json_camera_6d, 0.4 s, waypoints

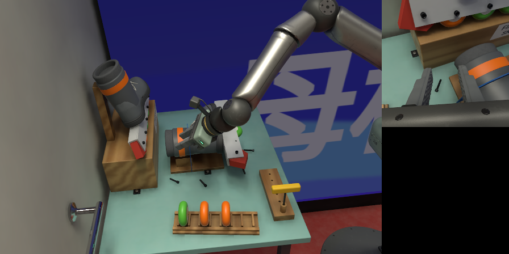R -28 42 1054, -67 37 64, 25 -70 67, 36. Base. Camera 833, -7 -81 -58
{"arm": {"position": [-0.028, 0.042, 1.054], "rotation": [-0.696, -0.612, -0.377, 0.255, -0.700, 0.667], "gripper": 0.036}, "base": [0.000, 0.000, 0.000]}

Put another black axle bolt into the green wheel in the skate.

{"arm": {"position": [-0.037, 0.156, 1.129], "rotation": [-0.613, -0.789, -0.039, 0.605, -0.501, 0.619], "gripper": 0.036}, "base": [0.000, 0.000, 0.000]}
